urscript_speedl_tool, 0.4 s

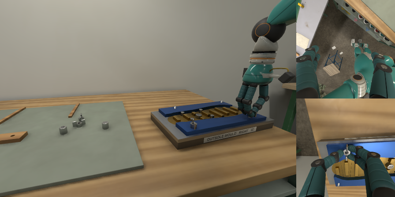R 330 164 427, 1 100 0, -95 1 -32, 8, tips 0 -13 145, 12 13 146, -12 11 145. L -387 -250 -177, 0 100 0, 70 0 72, 126, tips 0 75 145, 12 -74 147, -12 -74 147. Base. Head -46 16. Camera 1067, 0 28 96, 100 0 0

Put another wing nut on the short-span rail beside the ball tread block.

speedl(in_tool([-0.001, 0.000, 0.002, 0.00, 0.00, 0.50]), a=5) # right
rq_move(255) # right
set_thumb([0.000, 0.003, -0.002]) # right
set_index([0.000, -0.003, -0.001]) # right
set_middle([0.000, 0.000, 0.000]) # right
speedl(in_tool([0.000, 0.000, 0.000, 0.00, 0.00, 0.00]), a=5) # left
rq_move(0) # left
set_thumb([0.000, 0.000, 0.000]) # left
set_index([0.000, 0.000, 0.000]) # left
set_middle([0.000, 0.000, 0.000]) # left
set_base([0.000, 0.000, 0.000])
set_head([0.00, 0.00])
